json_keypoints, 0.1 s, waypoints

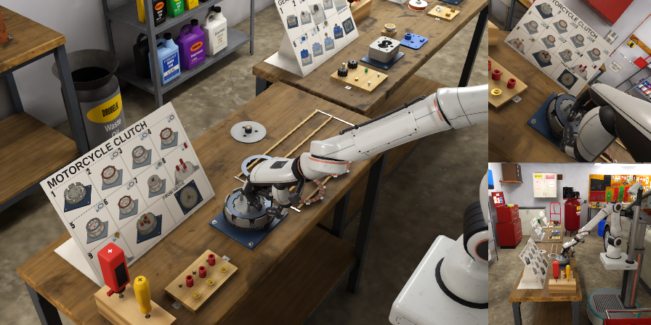R 573 166 61, 8 0 -100, 100 4 8, 0, tips 25 51 155, 27 82 158, 9 62 92, -13 57 83, -29 55 79. Base. Camera -9 1026 1108, 46 -61 -65, -80 -61 0
{"arm": {"points": [564.0, 166.0, 180.5, 563.0, 165.6, 60.1, 583.0, 166.4, 61.6], "thumb": [24.7, 50.6, 154.7], "index": [26.9, 82.3, 158.0], "middle": [8.9, 61.9, 92.4], "ring": [-13.5, 57.5, 82.8], "little": [-29.0, 54.7, 79.0]}, "base": [0.0, 0.0, 0.000]}

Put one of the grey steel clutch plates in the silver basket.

{"arm": {"points": [564.8, 166.2, 179.2, 562.7, 165.6, 58.8, 582.6, 166.5, 60.1], "thumb": [24.7, 52.1, 153.7], "index": [26.8, 80.8, 157.0], "middle": [8.9, 61.9, 92.3], "ring": [-13.7, 57.6, 81.9], "little": [-29.0, 53.7, 80.0]}, "base": [0.2, -0.6, 0.001]}
